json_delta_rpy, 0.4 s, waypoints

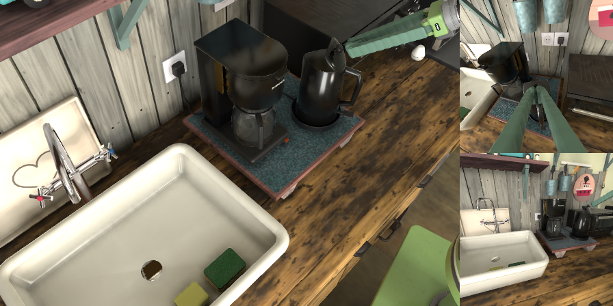R 641 -178 282, 77 16 -62, 21 -98 0, 0. Camera 393 702 966, 37 -49 -79, -81 -58 -2

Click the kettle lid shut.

{"arm": {"position": {"x": 41.8, "y": 8.8, "z": -7.0}, "rotation": {"roll": 0.0, "pitch": -0.3, "yaw": 0.0}}}
